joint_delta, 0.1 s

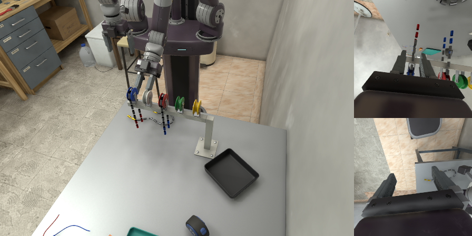R joints -4 -6 7 135 0 44 4, 294 -174 235, 0 0 -100, 0 100 0, 94. L joints -36 21 23 118 35 -37 -13, 486 -25 172, 79 -14 -60, 17 99 -1, 36. Torso joints 685. Camera 1099 275 742, -65 -17 -74, -21 98 -4

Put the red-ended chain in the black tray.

R500501501500500498500500 L504513501488494499503500
